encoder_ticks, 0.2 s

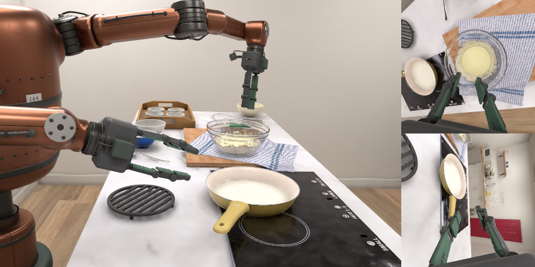R joints 72 37 -74 91 -118 13 -80, 614 175 181, 43 84 -33, 4 35 94, 45. L joints 92 52 114 71 79 100 86, 385 762 205, 11 -25 -96, -14 95 -27, 44. Torso joints 491. Camera 1104 -350 450, -62 73 -27, 75 66 4
2862,2474,1211,3079,705,2198,1140,45,3099,2643,3339,2861,2952,3185,3024,44,491

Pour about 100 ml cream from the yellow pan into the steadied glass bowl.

2709,2369,1284,2962,555,2061,1138,45,3027,2773,3353,2678,2960,3205,3149,44,491
